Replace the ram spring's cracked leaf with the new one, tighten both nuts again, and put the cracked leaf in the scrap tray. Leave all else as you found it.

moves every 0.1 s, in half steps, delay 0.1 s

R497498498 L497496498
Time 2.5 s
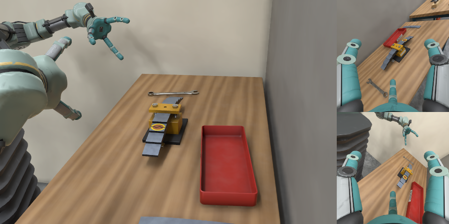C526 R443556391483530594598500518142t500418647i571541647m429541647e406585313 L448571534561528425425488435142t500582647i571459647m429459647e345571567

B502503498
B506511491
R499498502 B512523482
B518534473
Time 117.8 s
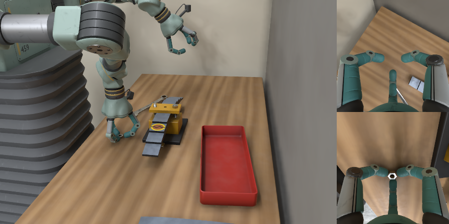C526 R456637473500600500562500422023t500480631i516509632m484510632e464537416 L518587561561578513562463431041t500528633i525486633m475486633e444536612

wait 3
R498478499
R498452499
R498418499i501501500
R496396499t500499501m499500500
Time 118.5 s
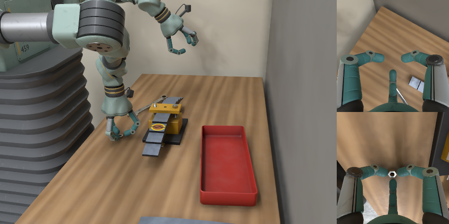C526 R457634473500600500562500422024t500480631i517510632m483510632e464535416 L518587561561578513562463431041t500528633i525486633m475486633e444536612

R498382499500504500500
R503382499500514500500
R514402500500536500500i501500501
R527430503500562500500m499500501
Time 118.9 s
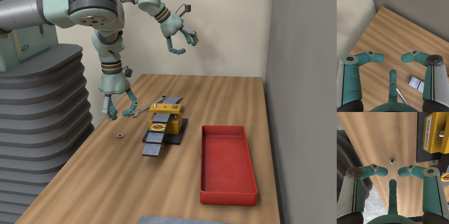C526 R457615473500600500560500420026t500479632i518511632m482510632e462520413 L517587561561578513562463431041t500528633i525486633m475486633e444536612

R540460505500590500500
R549482506500610500500
R556494506500622500500
R556498506500628500500
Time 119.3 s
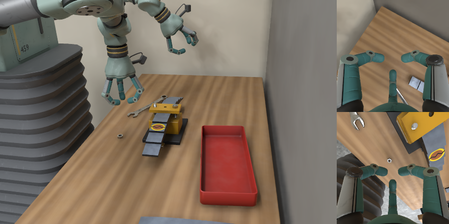C526 R463605474500600500516500401027t500479632i519511633m481510633e461517411 L517587561561578513562463431041t500528633i525486633m475486633e444536612

R556498506500628500500
R555498507501628498500
R555498507499628497500
R557498508498628499500
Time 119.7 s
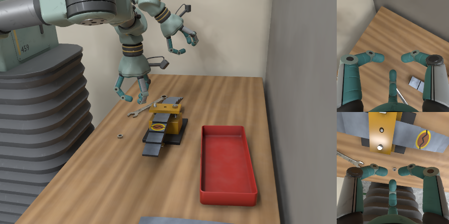C526 R474605476500600500441500419027t500479632i519511633m481510633e462522411 L518587561561578513562463431041t500528633i525486633m475486633e444536612

R557498508500628500500
R556498506500628500500
R556498506501628498500
R556496506499628497500
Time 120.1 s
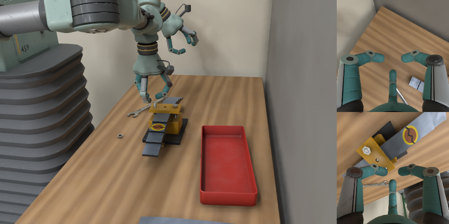C526 R484605477499600500401499485027t500479632i519511633m481510633e463527413 L518587561561578513562463431041t500528633i525486633m475486633e444536612

R556498506498628499500
R555496507500626500500
R549498506500614500500
R542496506501598498500
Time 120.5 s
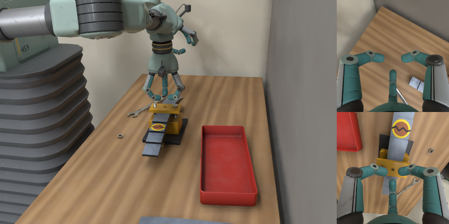C526 R495605479499600499419500559027t500479632i519511633m481510633e464531417 L517587561561578513562463431041t500528633i525486633m475486633e444536612

R528494501499570497500
R517492499501546498500
R506492499500522500500
hold
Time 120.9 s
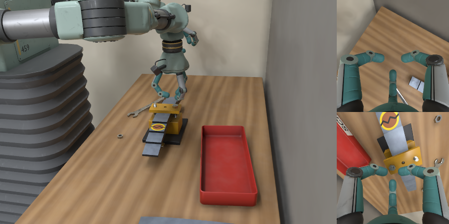C526 R501605479500600500457500590027t500479632i519511633m481510633e464533420 L518587561561578513562463431041t500528633i525486633m475486633e444536612

hold
R498498499
hold
hold
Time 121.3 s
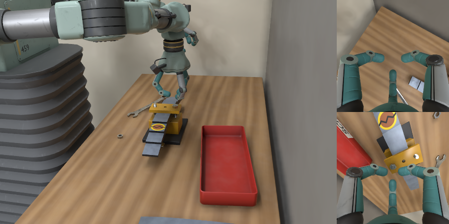C526 R502605480499600500460500592027t500479632i519511633m481510633e464533421 L517587561561578513562463431041t500528633i525486633m475486633e444536612

R497500498501520498500
R496504499501544498500
R497510498499576497500
R497514498498598499500
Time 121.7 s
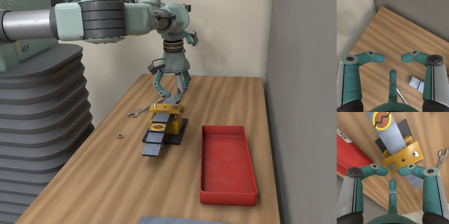C526 R502605480500600500475500597027t500479632i519511633m481510633e464534420 L517587561561578513562463431041t500528633i525486633m475486633e444536612

R497516498500614500500
R496520499501618498500
R497526498501598498500
R497530498500566500500
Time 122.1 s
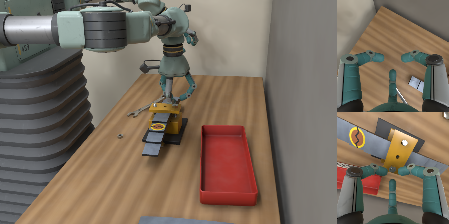C526 R502609480500600500542500591027t500479632i519511633m481510633e464538420 L518587561561578513562463431041t500528633i525486633m475486633e444536612

R497526498500534500500
R496518499
R496508499
hold
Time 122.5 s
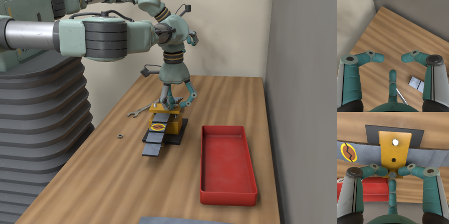C526 R502614480500600500561500580027t500479632i519511633m481510633e464543420 L518587561561578513562463431041t500528633i525486633m475486633e444536612

hold
hold
Rt500505501i495497500m505498500
hold
Rt500505500m505498500
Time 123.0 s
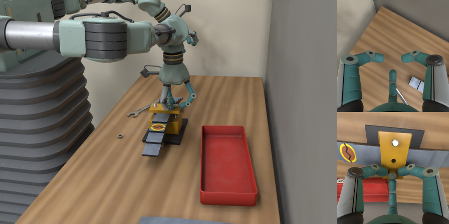C526 R501614480500600500560500580022t500481633i517509633m483510633e464544420 L517587561561578513562463431041t500528633i525486633m475486633e444536612

Rt500504500i496498500m505497500
Rt500501499i498499499m502499499
Rt500503497i495497496m505497496
Rt500505495i492495493m508495493
Rt500506496
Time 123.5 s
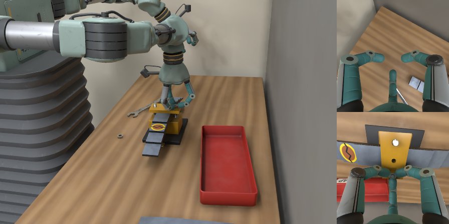C526 R502614480500600500560500580013t500485632i512507632m487508632e464544420 L518587561561578513562463431041t500528633i525486633m475486633e444536612

R497496498500478500500t500504497i494497496m506496495
R497496498500436500500
R497496498500396500500m506497496
R497496498500376500500
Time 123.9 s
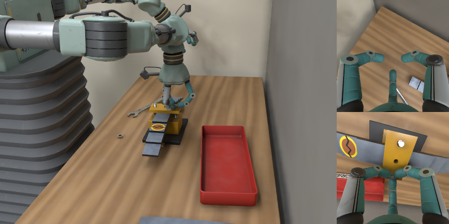C526 R501614480500600500541500591012t500485631i512507631m488507631e464543421 L518587561561578513562463431041t500528633i525486633m475486633e444536612

R498496499501372498500m507496496
R498496499501372498500t500505497i493495495m508496494
R498494499500372500500t500506497i492495495m509495494
R498496499500370500500t500507496i491495494
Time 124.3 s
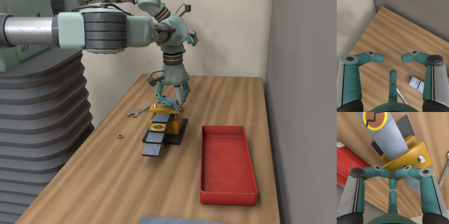C526 R501614480501600500465500594012t500485631i512507631m488507631e465539421 L517587561561578513562463431041t500528633i525486633m475486633e444536612

R498496499500370500500
R498496499500370500500t500506496
R498496499500370500500
R498496499500372500500
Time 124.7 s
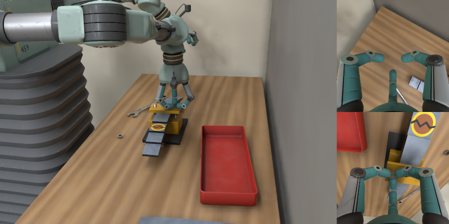C526 R501614480500600500409500541012t500485631i512507631m488507631e465536422 L517587561561578513562463431041t500528633i525486633m475486633e444536612

R498496499500372500500
R498496499500370500500
R498496499500370500500
R498496499501370498500
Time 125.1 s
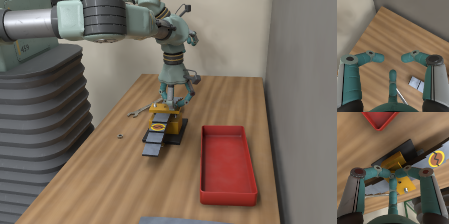C526 R501614479499600500407499464012t500486631i512507632m488507631e465534423 L517587561561578513562463431041t500528633i525486633m475486633e444536612

R497496501501370498500
R497496501500370500500
R497496501500370500500
R497496501500372500500
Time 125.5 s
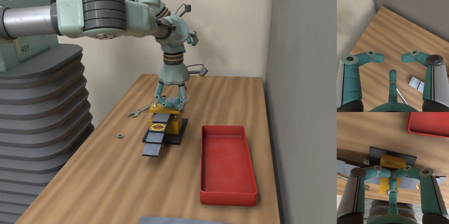C526 R501614479500600500461500408012t500486631i512507632m488507632e465531423 L518587561561578513562463431041t500528633i525486633m475486633e444536612

R497496501500372500500
R497496501500370500500
R497496501500370500500
R497496501500370500500
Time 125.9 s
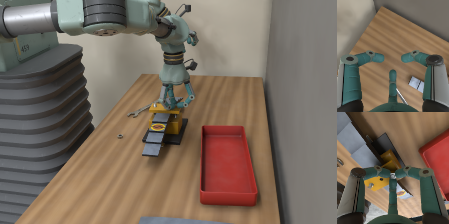C526 R502614479500600500537500407012t500486631i512507631m488507632e465530425 L518587561561578513562463431041t500528633i525486633m475486633e444536612

R497496501500370500500
R497496501500370500500
R496496499500370500500
R496496499500372500500t500505497i493494494
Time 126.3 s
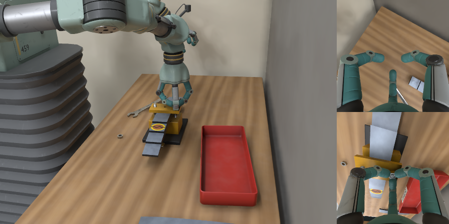C526 R502614479500600499592500462012t500485631i511507631m488507632e464528425 L517587561561578513562463431041t500528633i525486633m475486633e444536612

R496496499500394500500
R496496499500436500500
hold
Rt500503499i495497497m505496496
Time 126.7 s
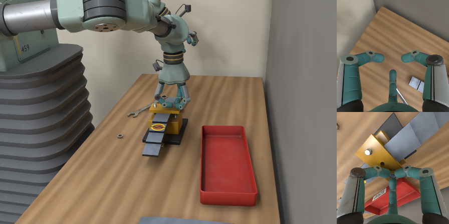C526 R502614480500600500598500518012t500485631i512506631m488507632e464528425 L518587561561578513562463431041t500528633i525486633m475486633e444536612

hold
Rt500504498i494496496m506496495
Rt500502499i497498498m503498498
Rt500500499i500499500m501500500
Rt500499500i501501500m499501500
Rt500497500i502501500m498501500
Rt500496499i503502499m497501499
hold
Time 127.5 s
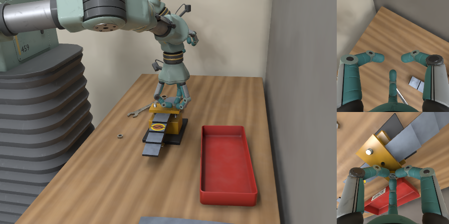C526 R501614480500600500598500518017t500483632i513507632m486508632e464527426 L517587561561578513562463431041t500528633i525486633m475486633e444536612

Rt500499500i502501500
Ri502501501m499501501
R498498499500524500500t500500501i502501501m499501501
R498498499500566500500
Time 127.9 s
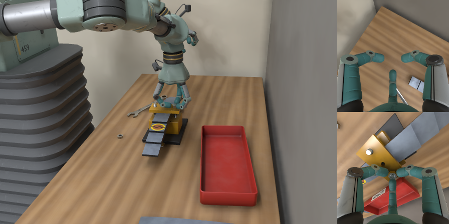C526 R501614480500600500598500518021t500481632i516509632m484509632e464527426 L517587561561578513562463431041t500528633i525486633m475486633e444536612

R497498498500606500500
R497498498500626500500
R497496498500630500500
R497496498500632500500
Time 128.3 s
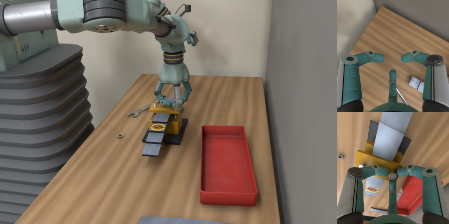C526 R502614480500600499590500457023t500480632i517509632m483509632e464528426 L518587561561578513562463431041t500528633i525486633m475486633e444536612

R497496498500632500500
R497498498500632500500
R497498498500630500500
R497498498501630498500
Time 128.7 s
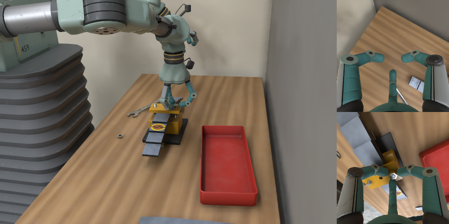C526 R502614480499600500532500405023t500480632i517509632m483509632e464529425 L517587561561578513562463431041t500528633i525486633m475486633e444536612

R497498498501632498500e502516497
R497498498500632500500
R497498498500632500500
R497498498500632500500
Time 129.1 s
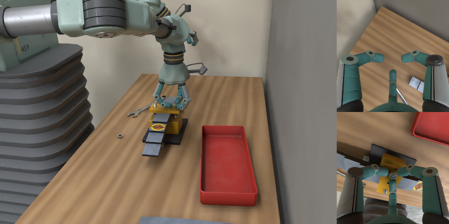C526 R502614480499600500454500411023t500480632i517509632m483509632e465531424 L518587561561578513562463431041t500528633i525486633m475486633e444536612

R496498499500632500500
R497496498500630500500
R497496498500630500500
R498496499500630500500
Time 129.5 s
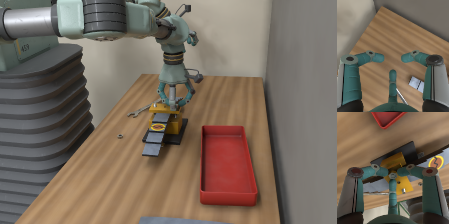C526 R501614480500600501404500472023t500480632i517509632m483509632e465533423 L518587561561578513562463431041t500528633i525486633m475486633e444536612

R497498498500632500500e501524498
R497498498500632500500
R497498498500632500500
R498498499500632500500
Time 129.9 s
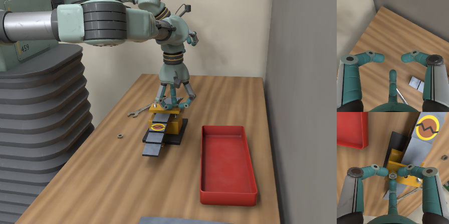C526 R501614480500600501413500550023t500480632i517509632m483509632e465535422 L517587561561578513562463431041t500528633i525486633m475486633e444536612

R497498498500632500500
R497498498500632500500
R497496498500630500500
R497498501500630500500
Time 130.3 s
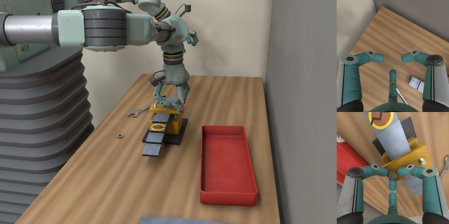C526 R502614479500600500476500597023t500480632i517509632m483509632e465538421 L518587561561578513562463431041t500528633i525486633m475486633e444536612

R497498501500608500500
R496498499500566500500
R497496498
hold
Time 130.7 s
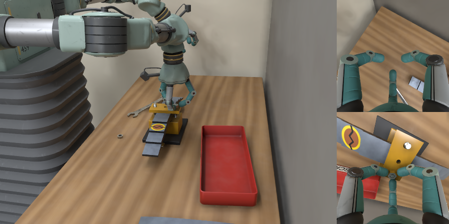C526 R501614480500600500533500594023t500480632i517509632m483509632e464541421 L518587561561578513562463431041t500528633i525486633m475486633e444536612

Rt500505500i496498500m504498500
hold
Rt500505500m504498500
Rt500499500i499500500m501500500
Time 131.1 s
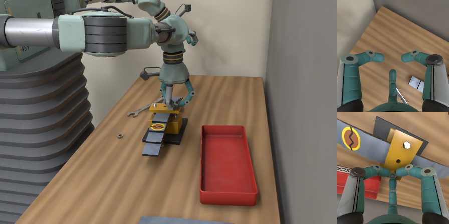C526 R501614480500600500534500594016t500484632i514508632m486508633e464541421 L517587561561578513562463431041t500528633i525486633m475486633e444536612

Rt500501498i498499498m503499497
Rt500503497i495497496m505497496
R497498498500476500500i494497496m506496496
R497498498500432500500t500505498
R497496498500394500500
